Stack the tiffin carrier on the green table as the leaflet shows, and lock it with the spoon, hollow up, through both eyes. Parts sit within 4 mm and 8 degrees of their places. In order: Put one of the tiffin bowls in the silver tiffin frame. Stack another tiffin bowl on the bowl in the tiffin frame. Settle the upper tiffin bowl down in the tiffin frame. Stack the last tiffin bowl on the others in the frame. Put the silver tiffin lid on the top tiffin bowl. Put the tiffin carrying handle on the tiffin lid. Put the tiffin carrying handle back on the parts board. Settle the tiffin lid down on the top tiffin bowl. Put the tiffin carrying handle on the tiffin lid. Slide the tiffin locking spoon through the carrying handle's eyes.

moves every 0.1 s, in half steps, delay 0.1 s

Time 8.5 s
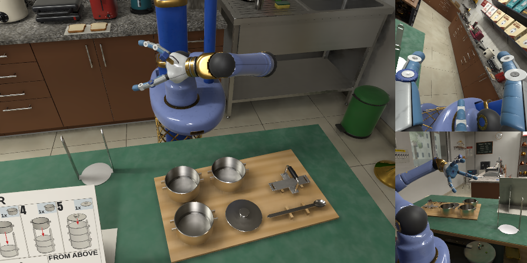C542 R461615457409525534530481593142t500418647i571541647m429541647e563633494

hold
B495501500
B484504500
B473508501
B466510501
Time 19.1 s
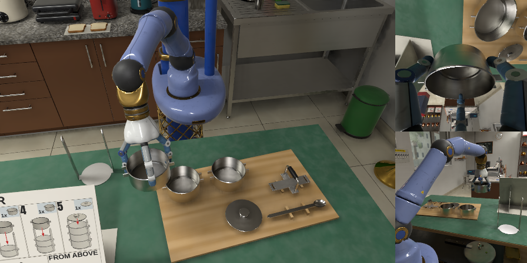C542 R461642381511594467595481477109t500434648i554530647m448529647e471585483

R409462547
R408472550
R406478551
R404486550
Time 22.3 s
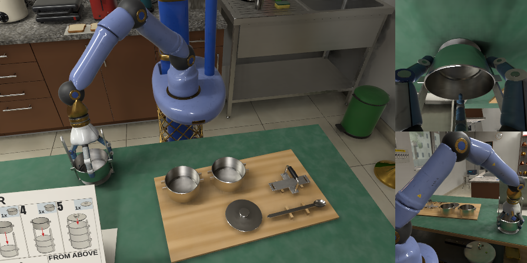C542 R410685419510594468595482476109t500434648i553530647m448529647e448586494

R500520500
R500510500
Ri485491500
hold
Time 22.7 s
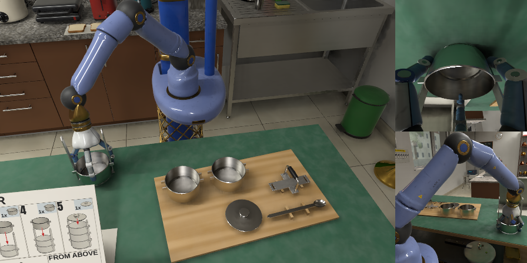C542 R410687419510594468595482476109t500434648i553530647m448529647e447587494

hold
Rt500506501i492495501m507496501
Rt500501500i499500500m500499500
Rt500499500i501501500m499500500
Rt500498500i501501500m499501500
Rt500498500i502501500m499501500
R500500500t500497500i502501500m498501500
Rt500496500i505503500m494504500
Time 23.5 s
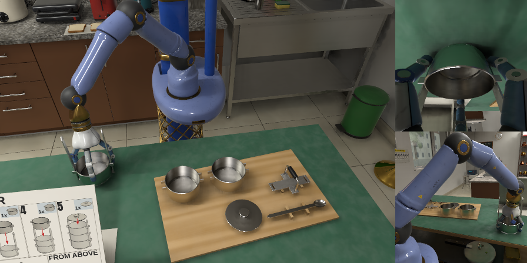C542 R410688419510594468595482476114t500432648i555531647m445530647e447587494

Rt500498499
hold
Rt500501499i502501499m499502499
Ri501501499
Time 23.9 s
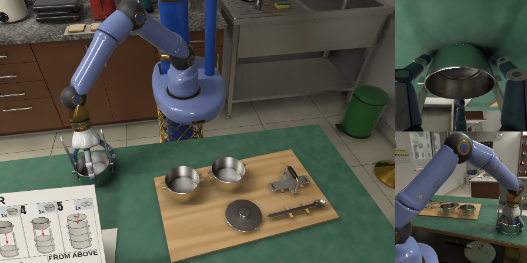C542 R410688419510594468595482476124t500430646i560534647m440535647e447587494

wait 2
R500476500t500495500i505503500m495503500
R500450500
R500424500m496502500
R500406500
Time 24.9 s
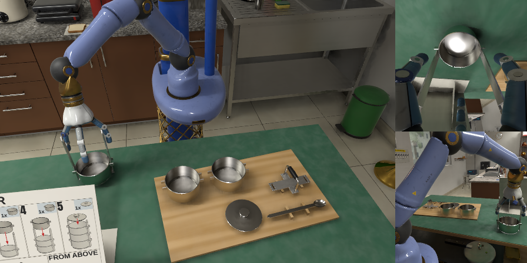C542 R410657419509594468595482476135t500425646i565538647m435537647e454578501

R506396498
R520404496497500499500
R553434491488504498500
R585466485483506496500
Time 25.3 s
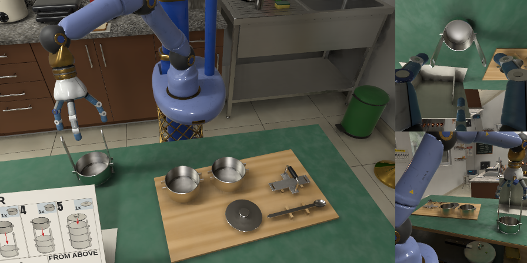C542 R414636418509593466595482476135t500425646i565538647m435537647e459574505

R601492483481508495500
R604508479481508495500
R601520483484506498500
R601530483488504498500
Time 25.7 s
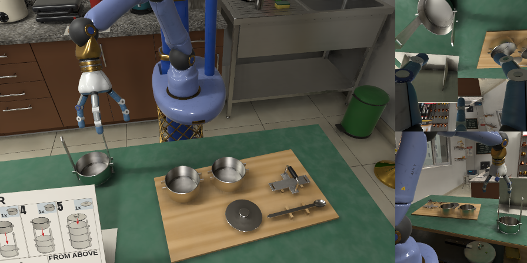C542 R435635413509587452593476473135t500425646i565538647m435537647e471568514

R597540483493502499500
R594546481
R591554483502498499500
R587560485
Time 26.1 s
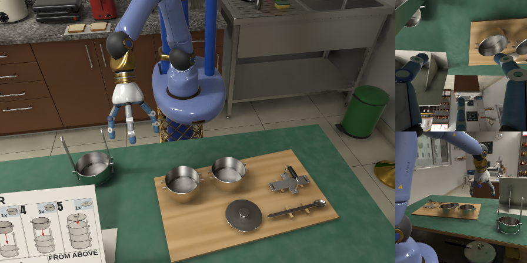C542 R457644409509585448593474473135t500425646i565538647m435537647e476567515

R582564484504496500500
R580566483507496501500
R576564485510496502500
R569558488507496501500
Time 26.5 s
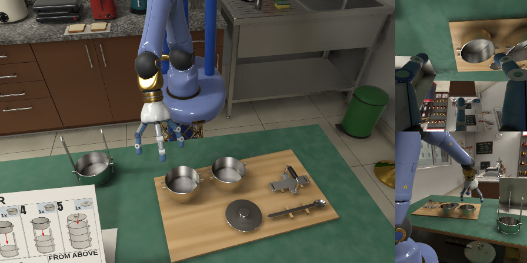C542 R475658405510587452594476474135t500425646i565538647m435537647e478569507

R553544491504498500500
R534528494
R516514497503498501500
hold
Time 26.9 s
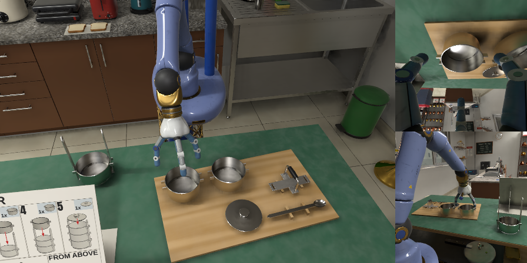C542 R485667403510589455594477475135t500425646i565538647m435537647e480571502

R500498500500500500500
R500498500
R499504498
R500524485510498502500
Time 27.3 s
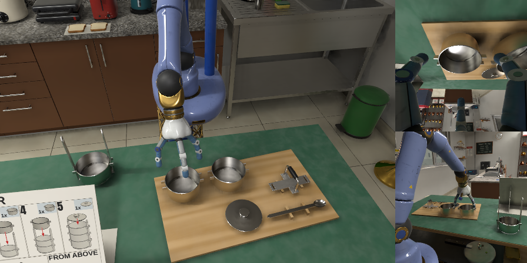C542 R485667403510589456594477475135t500425646i565538647m435537647e480572501

R503544472517498504500
R504560474517498504500
R503564486510498502500
R502554495503500501500
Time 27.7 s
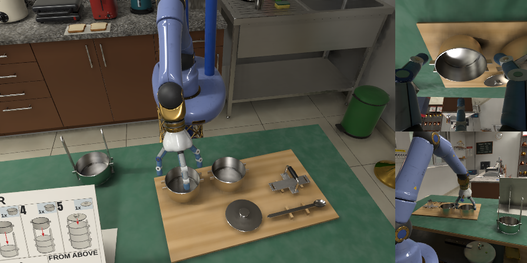C542 R486678399508594466595482475135t500425646i565538647m435537647e481579489

R501542497
R500524500500500500500
hold
hold
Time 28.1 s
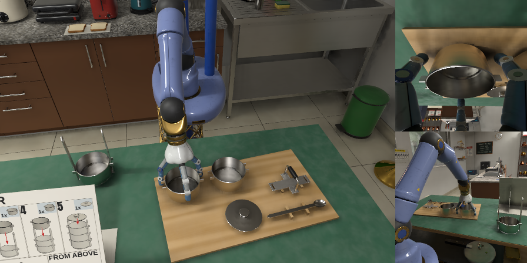C542 R486686398508594467595483474135t500425646i565538647m435537647e480581486

hold
Rt500504500i497499500m503499500
Rt500510500i493496500m507496500
Rt500512500i490494500m510494500
Rt500510500i490494500m510494500
Rt500506500i490494500m510494500
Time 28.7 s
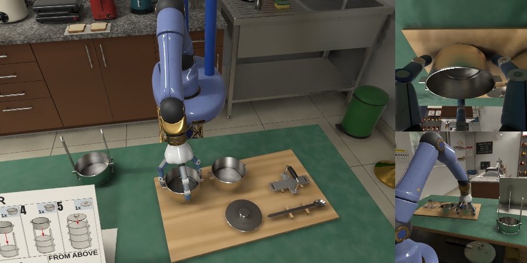C542 R486686398508594466595483474116t500435646i557533647m443533647e480581486

R500500500t500496501i497498501m503498501
Rt500502501i490494501m510494501
Rt500509502i483491501m516491501
Rt500511501i482490500m518490500
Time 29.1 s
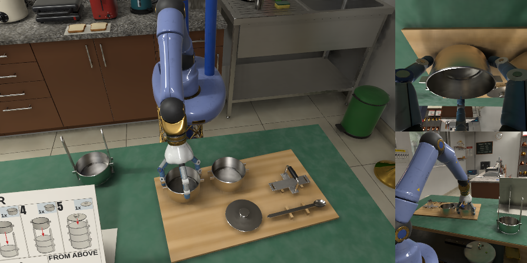C542 R486686398508594467595483474111t500434647i555531647m446530647e480581486

Rm517492500
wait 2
R500474500
R498446501
R488422503
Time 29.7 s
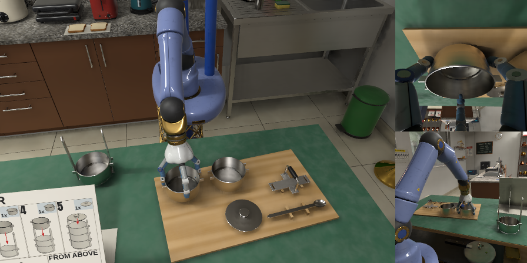C542 R486682398508594467595483474109t500435647i554530647m447529647e481579489

R475408502
R456410504500498500500
R441416505
R434422509499496498500
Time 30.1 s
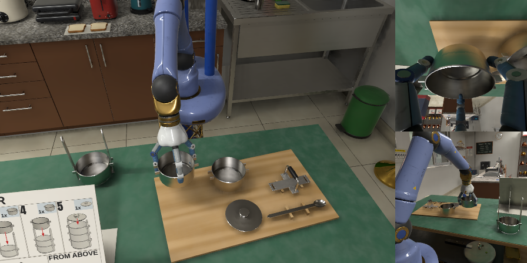C542 R479663399508594466595483475109t500435647i554530647m447529647e478574497

R429424511
R424428511
R421432510500498500500
R417438509
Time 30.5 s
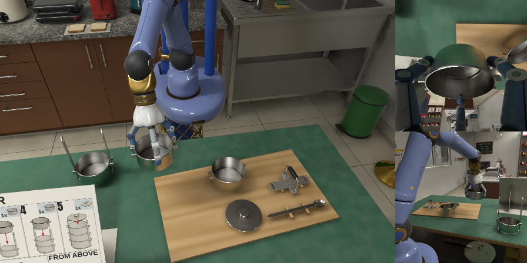C542 R463647402510594466596482477109t500435647i554530647m447529647e473572501

R411446512502498499500
R407456511
R403466511500498500500
R402476514
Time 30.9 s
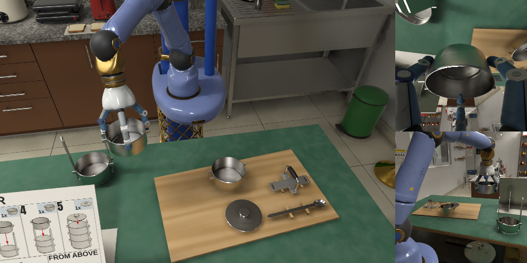C542 R443636405510594467596482478109t500435647i554530647m447529647e466574500

R399484513
R401492512
R408496513
R427500512
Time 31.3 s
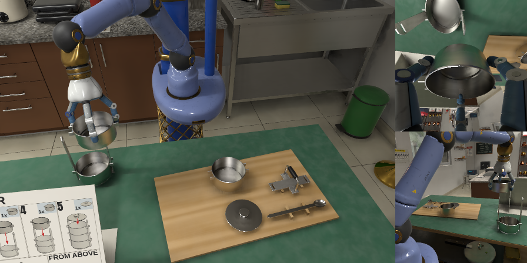C542 R421633408511594467596482479109t500435647i554530647m447529647e456580497

R451502508
R475500502498500501500
R494498501
hold
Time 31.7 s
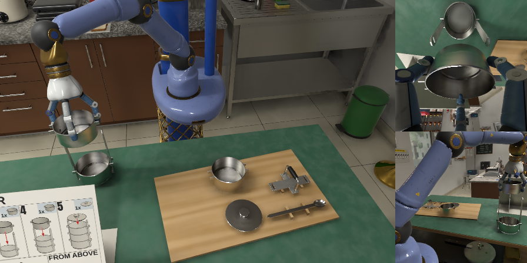C542 R412633409511594467596482479109t500435647i554530647m447529647e453582496

hold
R495502524
R491508545503500501500
R491520545
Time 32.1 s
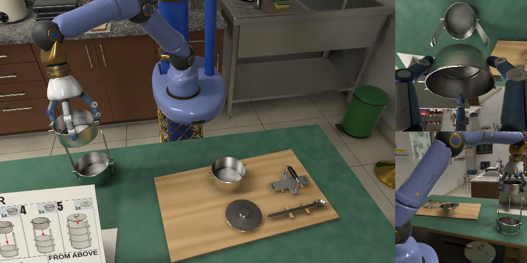C542 R412634413510594467596482479109t500435647i554530647m447529647e454579500

R494536531503500501500
R496546517
R499548507
R501550502
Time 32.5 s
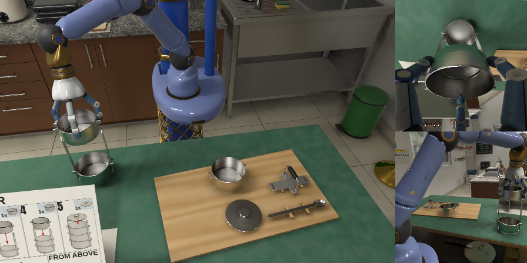C542 R410642418510594468596483479109t500435647i554530647m447529647e454578502

R500552500
R500558500
R500566500e497508488
R500578500
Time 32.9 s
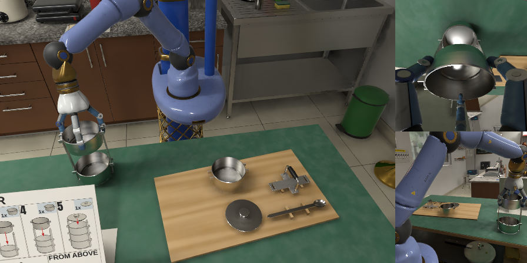C542 R410655418510594468596483479108t500435647i554530647m448529647e453579500

R502582499
R500566500
R500546500t501511501i484490500m514492500
R500532500
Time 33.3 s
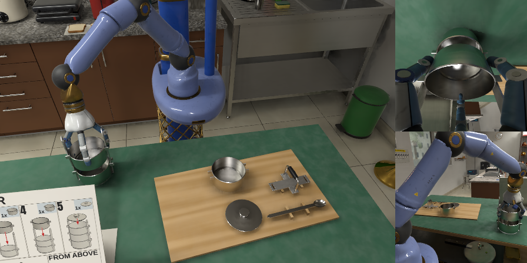C542 R410671418510594468596483479108t500435647i554530647m448529647e450582498

R502524499
R500510500
hold
hold
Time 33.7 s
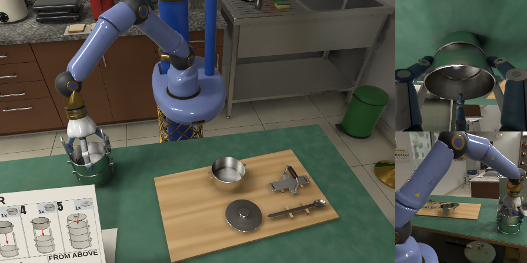C542 R410675418510594468596483478108t500435647i554530647m448529647e450583497

hold
R502504499t500505501i492495501m507496501
Rt500501500i500500501m500500501
Rt500499500i501501500m499501500
R500502500t500499500i501501500m499501500
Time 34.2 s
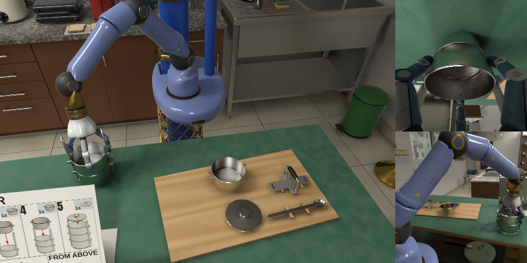C542 R410675418509594469596483478111t500433647i555531647m447529648e450583497

Rt500498500i501501500m498501500
Rt500497500i502501500m498501500
Rt500495500i505503500m493504500
Rt500498499m494504499
Rm495504499
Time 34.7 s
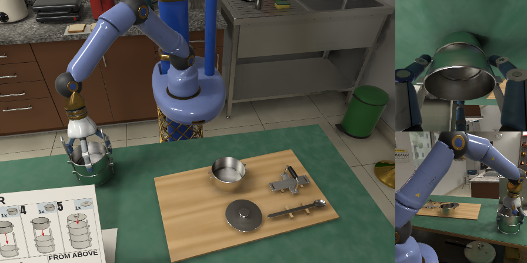C542 R410675418510594468596483479122t500428647i559533647m441533647e449583497

hold
Rt500501500
Ri500501500
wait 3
R501500502t500504500i497498500m503498500
R499498503t500505501i496498501m506497501
R498498505t500502500i499500500m502499500
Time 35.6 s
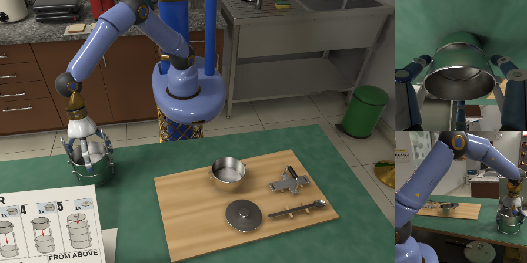C542 R410675418510594468596483479121t500432647i559534647m441534647e449583497

R498498505i499499500m502499500
Rt500506501i492495501m508495501
R499498503t500512501i484490501m516491501
Rt500515500i482489500m519489500
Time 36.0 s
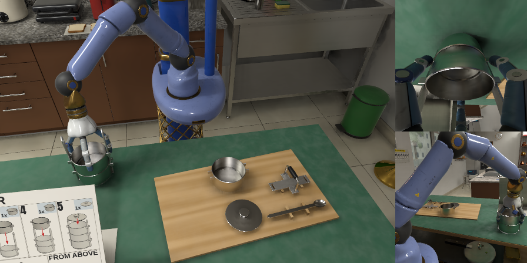C542 R410675419510594468596483479112t500435647i555532648m445531647e450583498

Rt500510500i488493500m513492500
Rt500506500i493496500m508495500
Rt500504500i496498500m505497500
Rt500502500i499499500m502498500
Rt500501500i500499500m501499500
R499498503t500500501i501500500m500500501
Ri502500500
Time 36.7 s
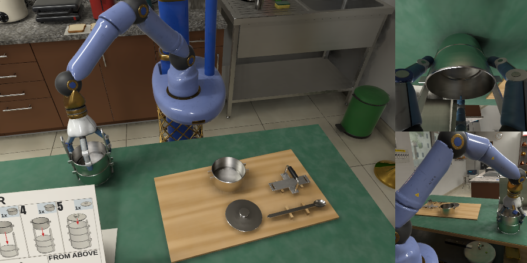C542 R410675419510594468596483478112t500435647i555532647m445532647e450583498

Rt500499500m500500501
Ri501501500
Ri501501500
Rm500500499
R502500499t500496500i504503499m495503499
R501500497m494504499
R502498495
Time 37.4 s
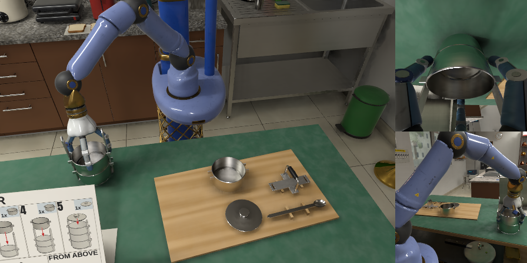C542 R410675419510594468596483478119t500432647i558534647m442533647e450583498

R501498493i502501500m498501500
R502500495
Rm501499500
hold
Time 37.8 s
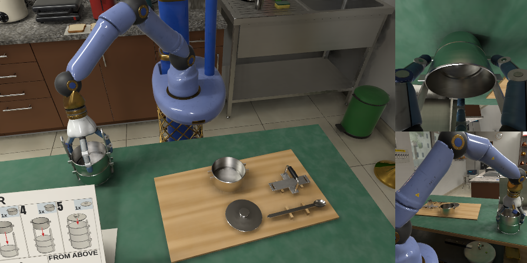C542 R410675418510594468596483479125t500430647i561535647m439535647e450583497

Rm501500500
hold
R499500498t500504500i496498500m503498500
R498500496i495497501m505497501
R498500494t500502500i499499500m501499500
R497498493t500501500i498498500m503498500
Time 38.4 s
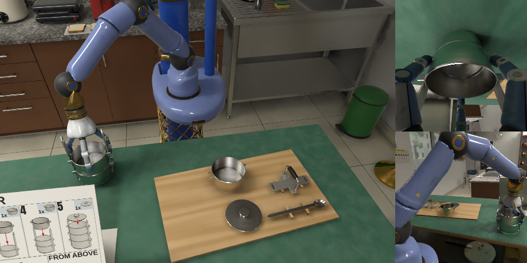C542 R410675418510594468596483479118t500433647i558534647m443533647e449583496

Rt500507501i490494501m509495501
R499500498t500513501i482490501m517490501
Rt500514501i481489501m517490501
Ri485489500m510494499
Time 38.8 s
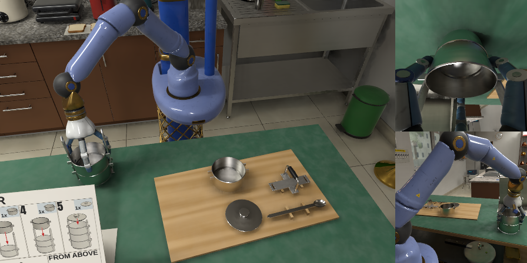C542 R410675417510594468596483479107t500435647i555533647m452528648e449584496

Rt500509500i490491500m503498499
Rt500506500i493493500m500500499
Rt500504500i495494500m498502500
R501500497t500503500i497494500m498502500
Rt500502500i498495501m497502500
Ri498496501
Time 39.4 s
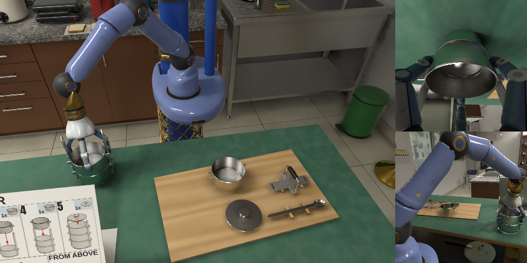C542 R410675417510594468596483478110t500434646i556533646m450529647e449584496

R500500500i498497501m497501500
Rt500502501m498501500
Rt500501500i498498500
R501500502t500501500i499499500m501500500
R502500506t500500499i501500500m501500500
R501500508t500499500i502501500m500501500
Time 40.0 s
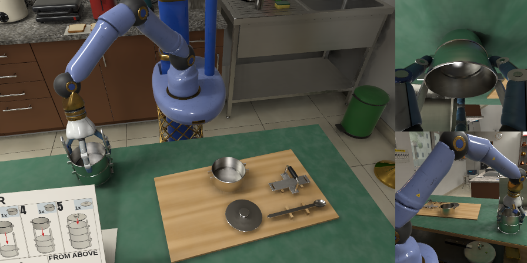C542 R410675417510594468596483478113t500433646i557533647m447531647e449584496

R501500508t500498500m498501500
Rt500497500i503502500m497501500
Rt500495500i504503500m494503500
Rt500497500i502502500m494503500
